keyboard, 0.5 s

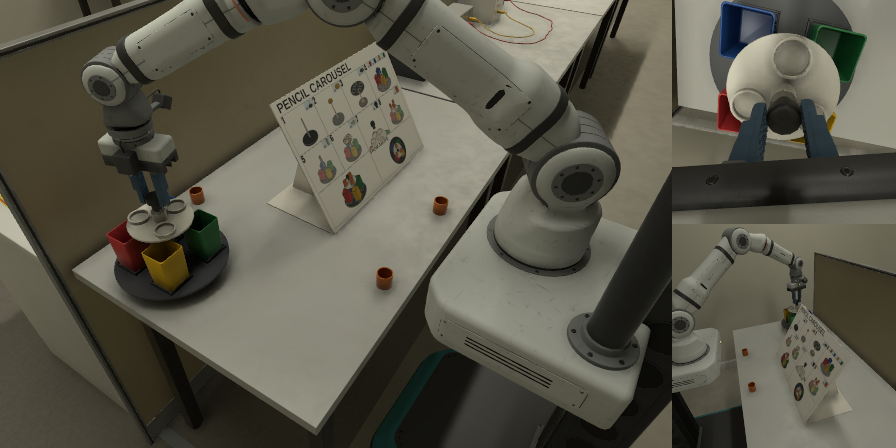R -326 524 672, 1 100 0, 97 -1 -25, 28. Base. Camera 703, 0 66 75, 100 1 0

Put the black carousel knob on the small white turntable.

> e56 x6
